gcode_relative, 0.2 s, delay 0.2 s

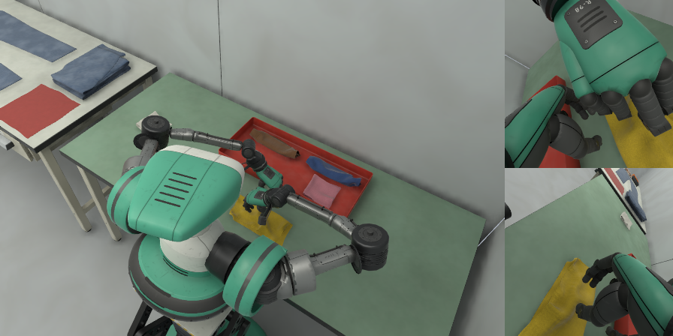R 367 11 93, 16 1 -99, -3 100 1, 34, tips 15 22 125, 24 71 125, 6 72 125, -10 40 66, -22 39 59. L 456 11 91, 3 -1 -100, -4 100 -1, 34, tips 15 -22 125, 24 -71 126, 6 -72 125, -10 -40 66, -22 -39 60. Base. Camera -324 -413 1274, 55 36 -76, 57 -82 3

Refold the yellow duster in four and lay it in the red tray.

T1 G91 G1 X-0.9 Y0.5 Z-9.4 A0.0 B0.0 C0.0 S34.3
T2 G91 G1 X-3.2 Y0.9 Z-8.5 A0.0 B0.0 C0.0 S34.7
